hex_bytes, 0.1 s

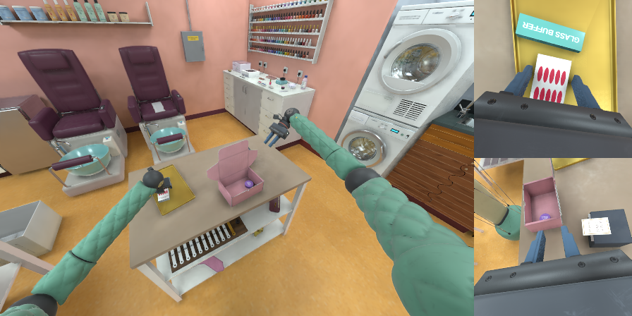R 185 521 776, -64 65 -42, -55 0 84, 30. L -431 724 603, -20 87 46, 92 1 40, 73. Base. Head -2 39. Camera 746, 0 63 78, 100 0 0

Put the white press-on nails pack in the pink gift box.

800800800800800800BA27FE8047FF8008008005C8800800800800800
